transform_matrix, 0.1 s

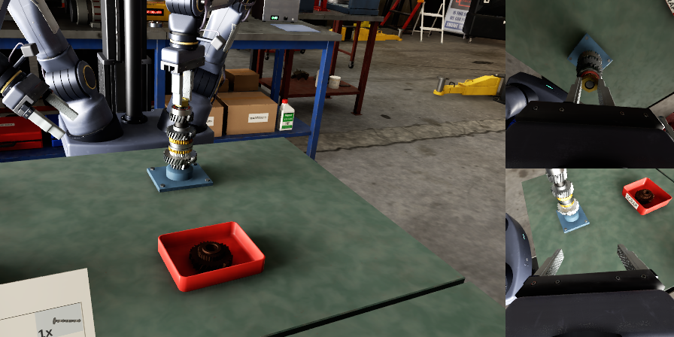R 439 -259 966, 27 72 -64, 94 -35 0, 105. L 452 4 1016, 0 0 -100, 60 -80 0, 29. Base. Camera 1486 -346 1362, -79 43 -43, 43 90 10
right matrix: 0.223 0.937 0.268 0.439 0.603 -0.348 0.718 -0.259 0.766 0.001 -0.642 0.966; gripper: 0.105
left matrix: 0.799 0.601 -0.001 0.452 0.601 -0.799 0.001 0.004 0.000 -0.001 -1.000 1.016; gripper: 0.029
base: 0.000 0.000 0.000

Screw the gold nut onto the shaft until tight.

right matrix: 0.223 0.938 0.267 0.439 0.603 -0.348 0.718 -0.259 0.766 0.002 -0.643 0.966
left matrix: 0.995 0.104 -0.002 0.453 0.104 -0.995 0.002 0.005 -0.001 -0.002 -1.000 1.015; gripper: 0.000
